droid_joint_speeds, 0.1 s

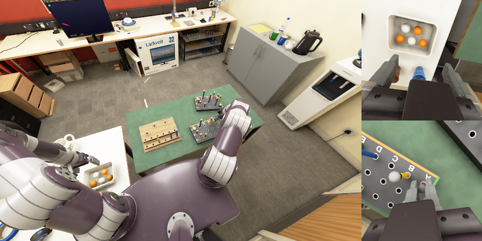R joints 52 75 30 33 33 47 -115, 442 -532 846, 32 25 -92, 63 -78 1, 17. L joints 33 32 23 105 0 19 -33, 360 383 991, 0 0 -100, 0 -100 0, 94. Torso joints 840. Base. Camera 7 -27 1704, 51 -21 -83, -38 -92 0

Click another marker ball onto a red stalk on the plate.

[-0.01, -0.02, 0.02, 0.02, 0.01, -0.01, -0.01, 0.66, 0.00, 0.00, 0.00, 0.00, 0.00, 0.00, -0.01, 0.00, 0.000, 0.000, 0.000, 0.00]
